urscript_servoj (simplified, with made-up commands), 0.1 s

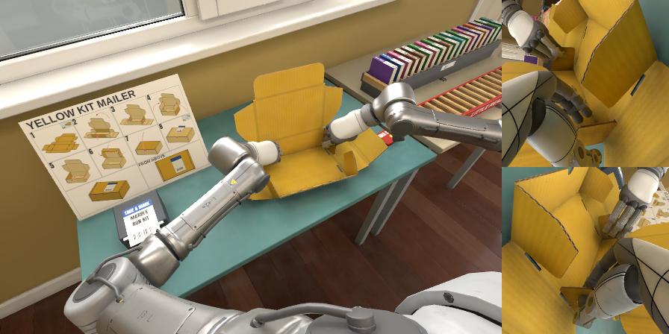R joints 33 43 -47 110 52 -52 -39, 637 -124 43, 48 -2 -88, 4 100 0, 0, tips 18 43 122, 20 57 123, 7 48 68, -12 47 60. L joints 36 46 -55 110 44 -39 -39, 651 113 46, 62 -2 -79, 4 100 0, 46, tips 13 -19 134, 25 -82 136, 6 -82 136, -11 -81 131. Torso joints 648. Base. Camera 120 288 649, 64 -17 -75, -33 -94 -7
right: servoj([0.5784, 0.7436, -0.8181, 1.9197, 0.8996, -0.8993, -0.6881])
right: rq_move(255)
right: set_thumb([0.018, 0.043, 0.122])
right: set_index([0.020, 0.057, 0.123])
right: set_middle([0.007, 0.048, 0.068])
right: set_ring([-0.012, 0.047, 0.060])
left: servoj([0.6204, 0.7969, -0.9594, 1.9128, 0.7724, -0.6843, -0.6836])
left: rq_move(141)
left: set_thumb([0.013, -0.019, 0.134])
left: set_index([0.025, -0.082, 0.136])
left: set_middle([0.006, -0.082, 0.136])
left: set_ring([-0.011, -0.081, 0.131])
set_torso([0.648])
set_base([0.000, 0.000, 0.0000])

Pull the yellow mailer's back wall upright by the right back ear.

right: servoj([0.5778, 0.7417, -0.8212, 1.9130, 0.9013, -0.8982, -0.6915])
right: set_thumb([0.022, 0.073, 0.106])
right: set_index([0.026, 0.033, 0.106])
right: set_middle([0.007, 0.048, 0.067])
left: servoj([0.5752, 0.7696, -0.9520, 1.8854, 0.6822, -0.6304, -0.7049])
left: rq_move(160)
left: set_thumb([0.014, -0.022, 0.135])
left: set_index([0.025, -0.076, 0.136])
left: set_middle([0.006, -0.077, 0.136])
left: set_ring([-0.011, -0.076, 0.131])
set_base([0.000, 0.000, 0.0001])
